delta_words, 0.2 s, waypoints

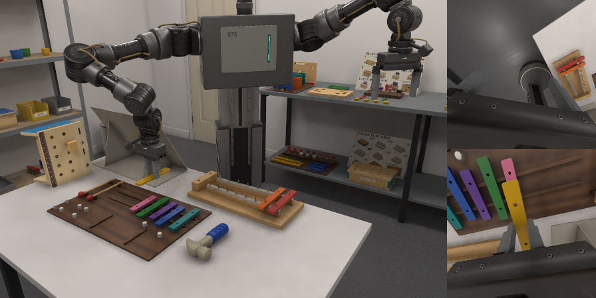R -264 535 1154, -1 100 0, -82 -1 57, 23. L 498 243 1048, 0 100 0, -99 0 -14, 110. Base. Camera 643, -1 36 93, 100 3 0

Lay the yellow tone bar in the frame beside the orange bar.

R right 63 near 11 tipaway 0 close 23 L right 0 tipaway 0 B500500500
